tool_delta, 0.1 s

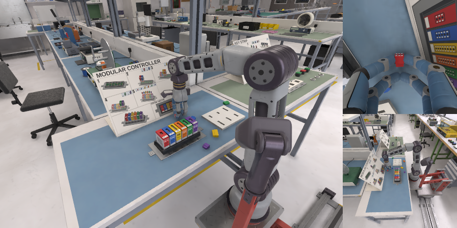R 24 496 749, 0 100 0, -27 0 96, 12, tips 18 -14 146, 18 14 146, -18 6 143, -18 -6 143. Base. Camera 520, -2 55 83, 100 4 0

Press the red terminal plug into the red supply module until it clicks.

R499495504500500500488t500507498i500491497m500499500r500501501 B500500500
